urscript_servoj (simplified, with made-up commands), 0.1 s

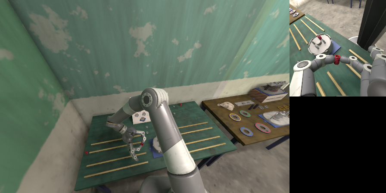R joints -18 53 34 101 -75 111 -102, 377 185 118, -27 -73 -63, -82 51 -25, 13, tips 0 -20 158, 30 100 173, 0 16 160, -30 102 173. Torso joints 804. Base. Camera 26 159 865, 78 2 -63, 3 -100 0
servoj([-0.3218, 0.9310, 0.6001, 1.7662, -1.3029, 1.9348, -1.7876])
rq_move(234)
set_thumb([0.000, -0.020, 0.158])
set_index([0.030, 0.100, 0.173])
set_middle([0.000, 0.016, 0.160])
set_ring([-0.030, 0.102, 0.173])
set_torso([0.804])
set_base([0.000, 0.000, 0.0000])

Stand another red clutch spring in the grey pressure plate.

servoj([-0.3769, 0.9863, 0.4755, 1.7028, -1.3888, 2.0899, -2.0302])
rq_move(255)
set_thumb([0.000, -0.018, 0.156])
set_middle([0.000, 0.011, 0.158])
set_base([0.000, 0.000, 0.0004])
